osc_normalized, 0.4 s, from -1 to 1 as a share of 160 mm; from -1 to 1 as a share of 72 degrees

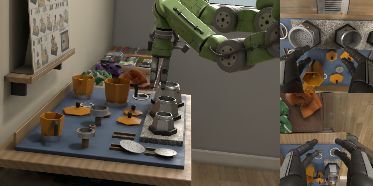R 418 -431 1021, 0 1 -100, -100 -1 0, 45, tips 19 -30 147, 18 31 146, -18 30 147, -18 -30 146. L 409 -72 961, 2 -2 -100, 0 100 -2, 92, tips 18 56 146, 18 -52 146, -18 -52 146, -18 53 146. Base. Camera 344 1445 1329, 8 -96 -26, -99 -10 8

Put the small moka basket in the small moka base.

[0.000, -0.002, -0.001, 0.000, 0.000, 0.000, 0.29, 0.000, 0.000, 0.000, 0.000, 0.000, 0.000, 0.000, 0.000, 0.000, 0.000, 0.000, 0.000, 0.244, 0.508, -0.052, 0.002, 0.003, 0.000, 0.05, 0.000, -0.064, 0.001, 0.000, 0.106, -0.098, 0.000, 0.106, -0.100, 0.000, -0.100, -0.102, 0.000, 0.000, 0.000]
